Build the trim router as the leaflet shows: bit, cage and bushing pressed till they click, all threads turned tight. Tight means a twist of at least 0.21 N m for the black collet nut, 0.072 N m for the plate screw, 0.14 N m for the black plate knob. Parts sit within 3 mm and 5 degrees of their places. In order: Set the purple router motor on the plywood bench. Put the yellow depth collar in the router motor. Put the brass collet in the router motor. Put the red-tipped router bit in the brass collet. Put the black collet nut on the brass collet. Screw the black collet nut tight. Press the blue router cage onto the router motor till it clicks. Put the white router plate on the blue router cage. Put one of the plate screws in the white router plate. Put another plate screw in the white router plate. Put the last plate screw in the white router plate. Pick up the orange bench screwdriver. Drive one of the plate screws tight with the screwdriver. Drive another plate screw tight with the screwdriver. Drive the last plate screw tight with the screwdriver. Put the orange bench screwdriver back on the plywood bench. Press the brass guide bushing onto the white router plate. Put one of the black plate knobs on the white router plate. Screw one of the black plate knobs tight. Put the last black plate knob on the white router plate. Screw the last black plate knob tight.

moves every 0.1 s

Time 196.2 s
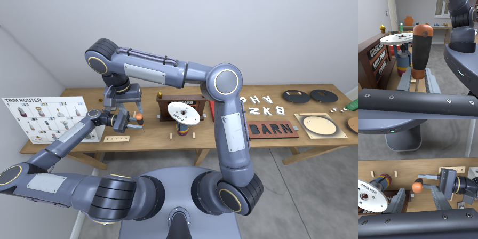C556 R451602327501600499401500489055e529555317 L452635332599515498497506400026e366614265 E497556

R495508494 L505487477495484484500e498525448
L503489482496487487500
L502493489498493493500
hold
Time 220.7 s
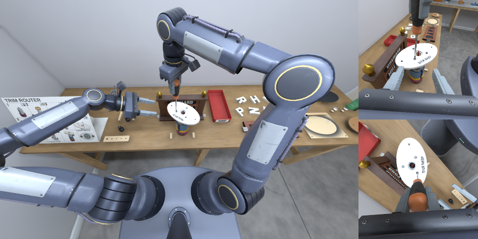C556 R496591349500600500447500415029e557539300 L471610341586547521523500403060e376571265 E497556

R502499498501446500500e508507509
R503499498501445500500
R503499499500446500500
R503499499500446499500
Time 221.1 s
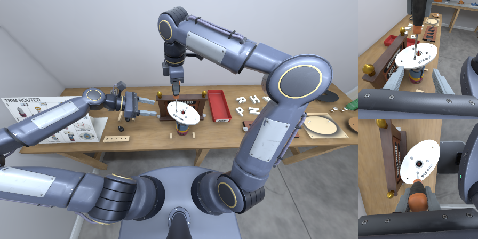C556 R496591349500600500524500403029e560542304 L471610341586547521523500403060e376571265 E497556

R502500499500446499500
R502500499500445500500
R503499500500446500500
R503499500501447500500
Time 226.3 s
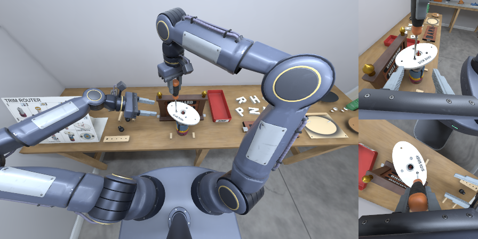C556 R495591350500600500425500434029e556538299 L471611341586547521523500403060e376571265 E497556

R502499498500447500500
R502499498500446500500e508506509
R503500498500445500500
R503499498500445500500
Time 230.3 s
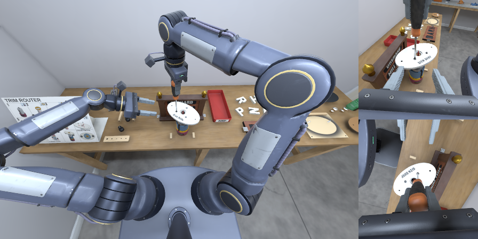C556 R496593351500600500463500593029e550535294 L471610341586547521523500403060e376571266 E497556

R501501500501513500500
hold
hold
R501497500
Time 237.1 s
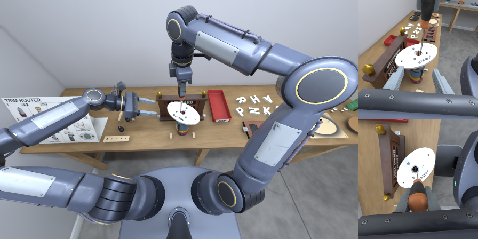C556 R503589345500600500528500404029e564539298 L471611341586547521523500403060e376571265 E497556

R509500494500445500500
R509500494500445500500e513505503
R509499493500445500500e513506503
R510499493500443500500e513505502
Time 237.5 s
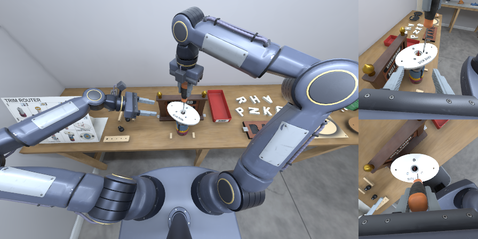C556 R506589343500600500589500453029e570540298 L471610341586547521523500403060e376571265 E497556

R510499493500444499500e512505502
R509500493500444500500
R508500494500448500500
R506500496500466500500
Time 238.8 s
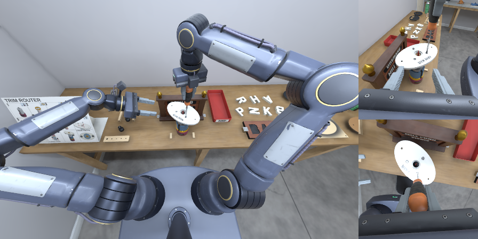C556 R509592341500600500596500528029e575543299 L471610341586547521523500403060e376571265 E497556

R501502498500542501500
R500502497500552501500
R499502498500554500500
R499502498500555500500
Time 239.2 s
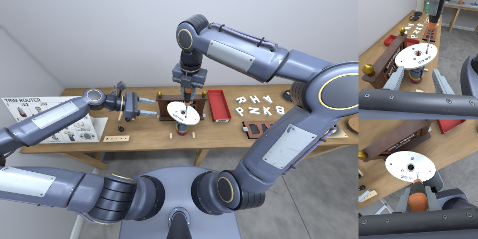C556 R509592340501600500590499456029e573540295 L471610341586547521523500403060e376571266 E497556

R499502498500554501500
R500502499500555501500
R499502499500556501500
R499502499500554501500
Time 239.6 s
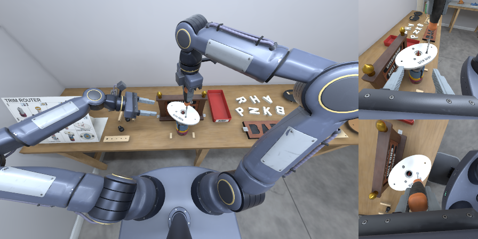C556 R508592340501600500532500405029e570537292 L471610341586547521523500403060e376571266 E497556

R499502499500554501500
R499502500500555502500
R500502500500555502500
R499502500501554501500
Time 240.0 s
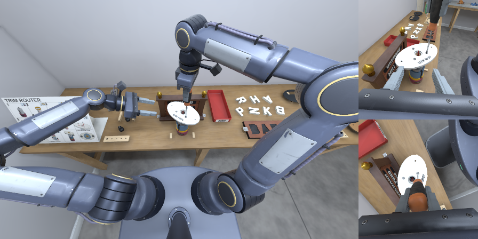C556 R508592341500600500456500410029e568536290 L471610341586547521523500403060e376571266 E497556

R499502500501555501500e497498498
R500502501500555501500
R501502501500555502500
R501502501501555501500
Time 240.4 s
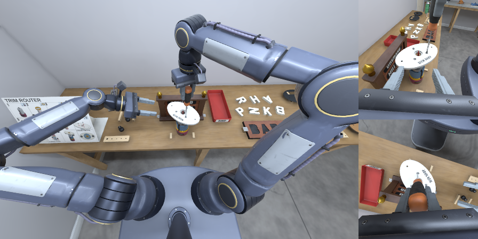C556 R508592341500600499405500468029e566535289 L471611341586547521523500403060e376571266 E497556

R501502500501554501500
R501502501501554501500
R501502501501554501500
R501502501501555501500
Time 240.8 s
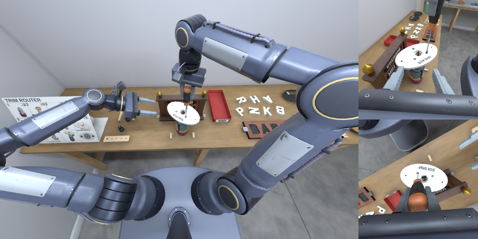C556 R508592341500600499410501544029e564534287 L471611341586547521523500403060e376571266 E497556

R502502500501555500500
R502502500501555500500
R502502500501552501500
R502502499501534501500
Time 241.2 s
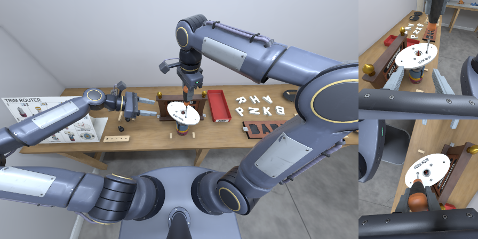C556 R509592342500600499463501593029e562533285 L471611341586547521523500403060e376571266 E497556

hold
R501502499501503500500
hold
hold
R501498500
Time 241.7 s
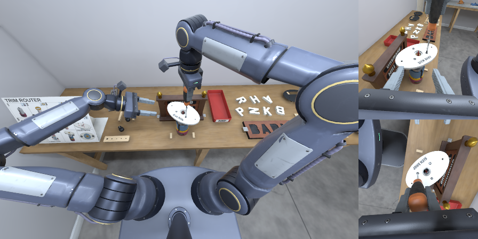C556 R509592341500600500468500595029e562533284 L471611341586547521523500403060e376571266 E497556

R501494500501496500500
R501494499501478500500
R500496498501459500500
R500498498500449500500
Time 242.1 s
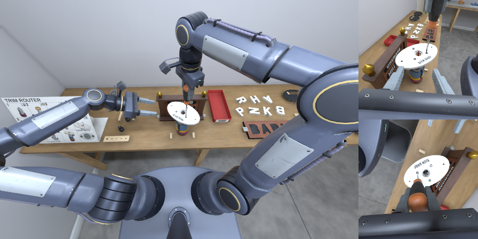C556 R508591341500600501441500580029e563533284 L471610341586547521523500403060e376571265 E497556

R500499499500447500500
R500500499500445500500
R500500498500446500500
R500499497500445499500e506504507
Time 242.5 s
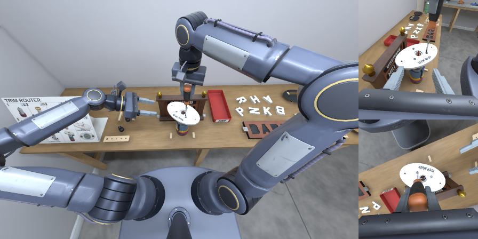C556 R508591341500600500401500515029e565534286 L471610341586547521523500403060e376571265 E497556

R500499497500446499500
R501500498500446500500
R501500498500446500500
R501499498500447500500
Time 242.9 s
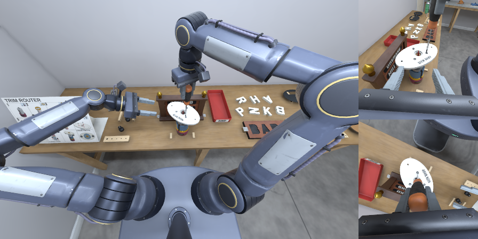C556 R508591341500600500419500441029e567535288 L471610341586547521523500403060e376571265 E497556

R502499498500446500500
R502499498501446500500
R502499497501446500500
R502499498500446499500
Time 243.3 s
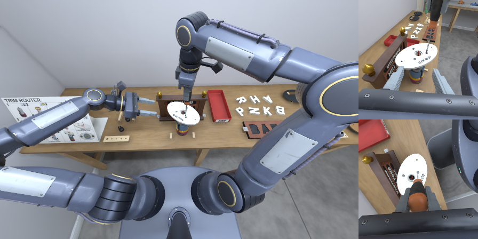C556 R508591340499600500484500401029e569536290 L471610341586547521523500403060e376571265 E497556

R502500499500446499500
R502500499500445500500
R502500498500446500500e508506508
R502499499501447500500
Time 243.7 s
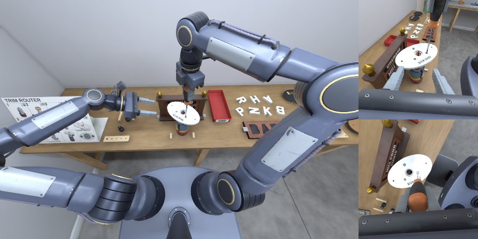C556 R509591340500600500559500419029e571538293 L471610341586547521523500403060e376571265 E497556

R502499500500446500500
R502499499500445500500
R502500499500445500500
R501500500501446500500
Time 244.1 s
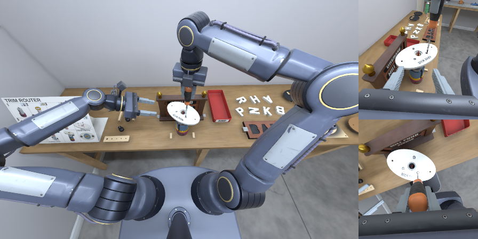C556 R509591340500600500599500484029e574540296 L471610341586547521523500403060e376571265 E497556

R501500500500450500500
R501503500500467500500
R501506499500490500500
R501505498500519500500
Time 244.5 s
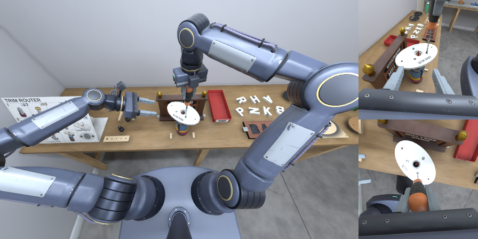C556 R509592341500600500595500531029e575542299 L471610341586547521523500403060e376571265 E497556

R500502497500542500500e497496494
R500502498500553500500
R500502498500554500500
R500502498500555501500
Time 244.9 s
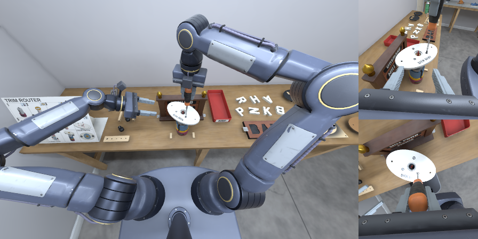C556 R509592341500600500594500466029e573540296 L471610341586547521523500403060e376571266 E497556

R499502498500556501500
R499502499500556501500
R499502499500555501500
R499502499500555501500
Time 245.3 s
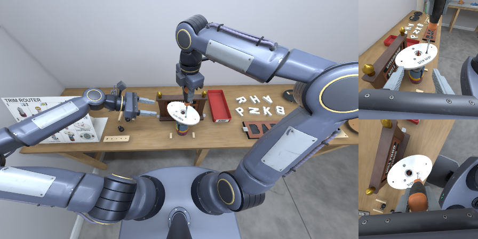C556 R509592340501600500541500409029e570537292 L471610341586547521523500403060e376571266 E497556

R499502499500555501500
R499502500500556501500
R499502500500556502500
R499502500500556502500
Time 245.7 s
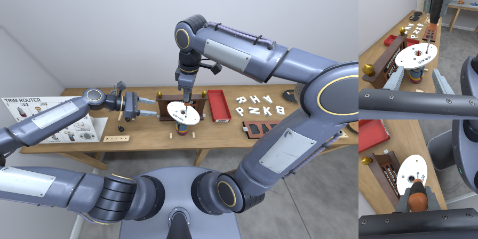C556 R508592341501600500465500406029e568536290 L471610341586547521523500403060e376571266 E497556

R499502500501555501500
R499502500501555501500
R500502501501556502500
R501502501501556502500
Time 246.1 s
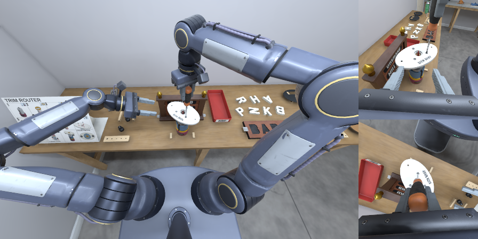C556 R508592341501600500409501458029e566534288 L471610341586547521523500403060e376571266 E497556

R501502501501556501500
R501502501501556501500
R501502501501555501500
R501502501501555501500
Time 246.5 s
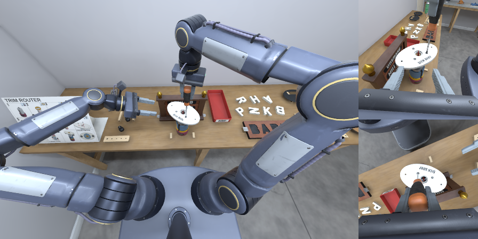C556 R508592341501600499406501534029e564533286 L471610341586547521523500403060e376571266 E497556

R502502500501556501500e499498497
R502502500501556501500
R502502500501552501500
R501502500501533500500
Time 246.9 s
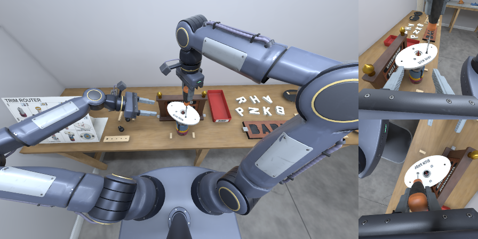C556 R509593342500600499456501590029e563533285 L471611341586547521523500403060e376571266 E497556

R501502499501514500500
hold
hold
R501498500
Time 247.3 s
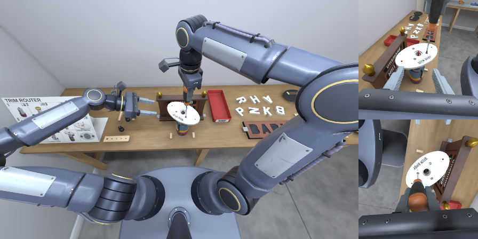C556 R509593341500600499467501594029e563533285 L471611341586547521523500403060e376571266 E497556

R501494500501497500500
R501493499501479500500
R500496498501459500500
R500499498500449500500
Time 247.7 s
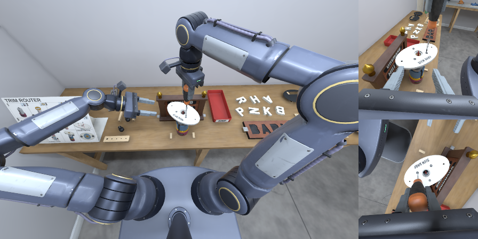C556 R509591341500600500441500581029e563533285 L471610341586547521523500403060e376571265 E497556

R500500499500446500500
R500499499500446500500
R500499498500446500500
R500499497500446500500
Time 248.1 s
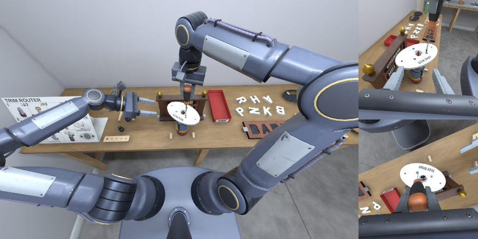C556 R508591341500600500401500516029e565534286 L471611341586547521523500403060e376571265 E497556

R500500497500446500500
R501500498501445499500
R501500498501445499500
R501499497500447500500e506504507
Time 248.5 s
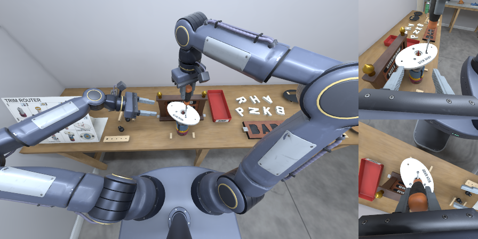C556 R508591341500600501419501442029e566535288 L471611341586547521523500403060e376571265 E497556

R501499497500446500500
R502499498500447500500
R502499498500445499500
R502500499500446499500
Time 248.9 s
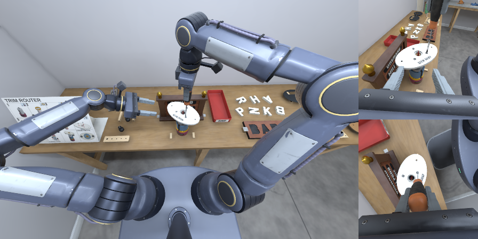C556 R508591340500600500485500401029e569536290 L471611341586547521523500403060e376571265 E497556

R502500499500446500500
R502499498500446500500
R502499498501446500500
R502499499501446500500
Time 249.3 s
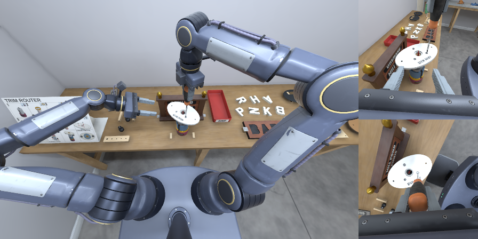C556 R509591340500600500558500419029e571538292 L471611341586547521523500403060e376571265 E497556

R502500500500445500500e507508511
R502499500500446500500
R502499500500446500500
R501500499500447500500
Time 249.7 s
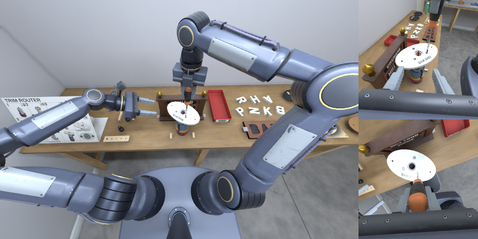C556 R509591340500600500599500484029e574540296 L471610341586547521523500403060e376571265 E497556

R501501499500449500500
R502504500500468500500
R501505499500491500500
R500504498500520500500
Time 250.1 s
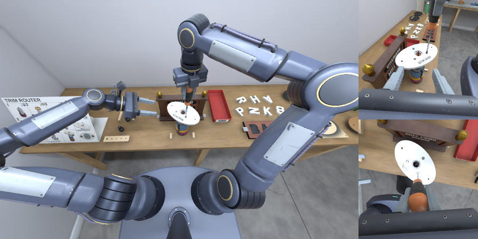C556 R509592341500600500595500530029e575542299 L471610341586547521523500403060e376571265 E497556

R500502497500541500500
R500502498500553500500
R500502498500555500500
R500502498500555501500
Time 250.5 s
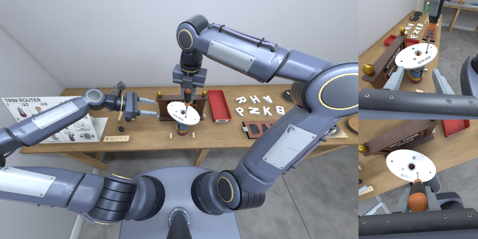C556 R509593341500600500594500465029e573539295 L471610341586547521523500403060e376571266 E497556

R500502498500556501500
R499502499500555501500
R499502499500554501500
R499502499500555501500
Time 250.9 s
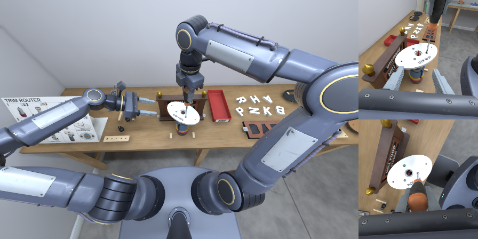C556 R509593340500600500541500409029e570537292 L471610341586547521523500403060e376571266 E497556

R499502499500555501500
R499502500500555501500e497498498
R499502500500555501500
R500502500500555502500
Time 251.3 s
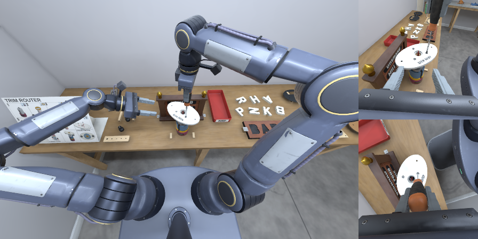C556 R508593340501600500465500406029e568536290 L471610341586547521523500403060e376571266 E497556

R500502500500555502500
R500502501500554501500
R499502501500556501500
R500502501501555501500
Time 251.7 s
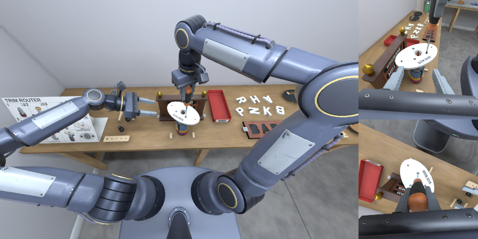C556 R508593341501600499409500459029e566535288 L471611341586547521523500403060e376571266 E497556

R501502500501554501500
R501502501501555501500
R501502501501555501500
R501502501501556501500
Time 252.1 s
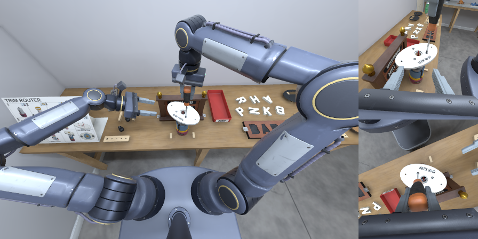C556 R508593341501600499406501535029e564534287 L471611341586547521523500403060e376571266 E497556

R501502500501555501500
R502502500501555501500
R502502500501552501500
R501502499501534500500
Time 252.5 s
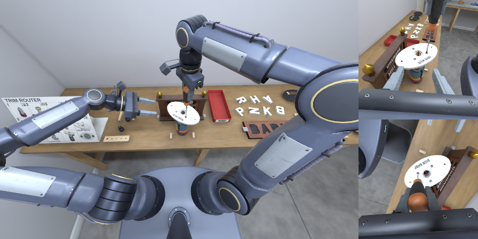C556 R509593342500600499457501591029e562533285 L471611341586547521523500403060e376571266 E497556

R501502499501513500500
hold
hold
R501498500
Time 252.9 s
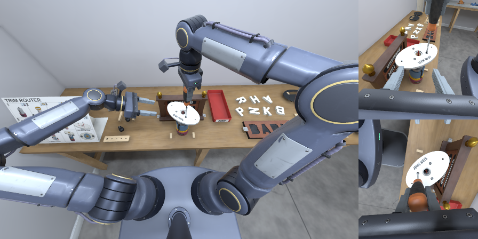C556 R509593341500600499468501595029e562533284 L471611341586547521523500403060e376571266 E497556

R501494500501497500500
R501494499501479500500
R500496498501459500500
R500499498500448500500
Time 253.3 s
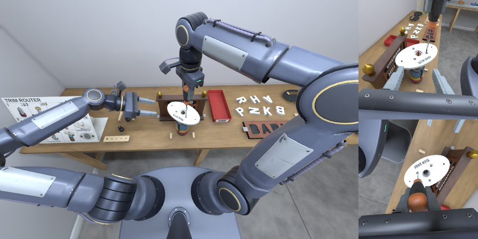C556 R508591341500600500441500581029e563533284 L471610341586547521523500403060e376571265 E497556

R500499499500446500500
R500499499500446500500
R500499498500447500500e506504507
R500500497500446500500
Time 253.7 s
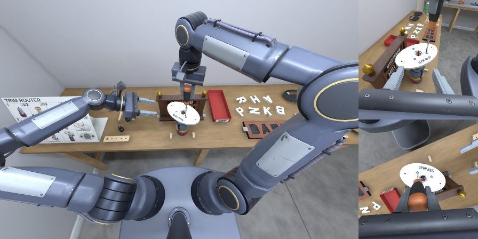C556 R508591341500600500401500516029e565534286 L471610341586547521523500403060e376571265 E497556

R501500498500446500500
R501499498500446499500
R500499497501446499500
R500500497500446500500
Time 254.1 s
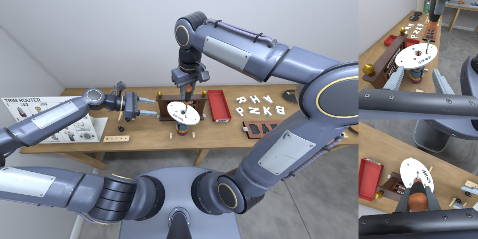C556 R508591341500600500419500441029e567535288 L471610341586547521523500403060e376571265 E497556

R501499498500446500500
R502499498500446500500
R502499498500447500500
R502500498500445500500
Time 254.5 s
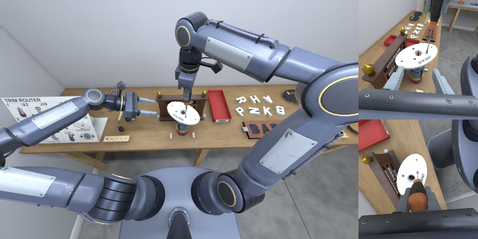C556 R508591340500600500484500401029e569536290 L471610341586547521523500403060e376571265 E497556

R502499499501446500500
R502499498501446500500e507505508
R502499498500446499500
R503500499500446499500
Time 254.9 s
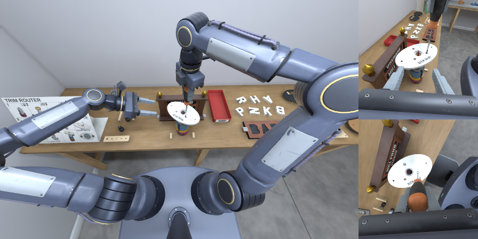C556 R509591340500600500559500420029e571538293 L471610341586547521523500403060e376571265 E497556

R502500500500447500500
R502499499500446500500
R501499499500446500500
R501500500500445500500
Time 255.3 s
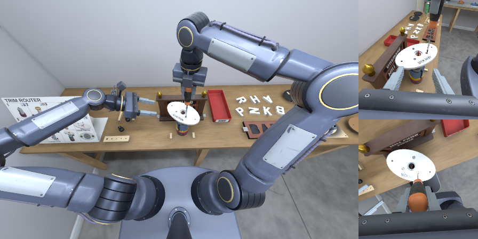C556 R509591340500600500599500484029e573540296 L471610341586547521523500403060e376571265 E497556

R502501500500450500500
R502503500500468500500
R501505499500492500500
R500504498500520500500
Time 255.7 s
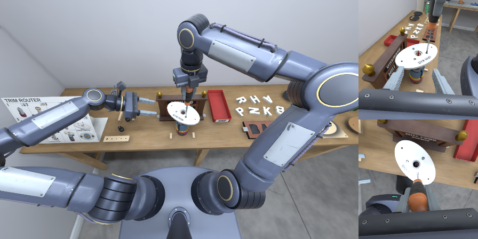C556 R509593341500600500595500530029e575542298 L471610341586547521523500403060e376571265 E497556

R500502498500542500500
R500502498500551500500
R500502498500554500500e496495493
R500502498500555501500
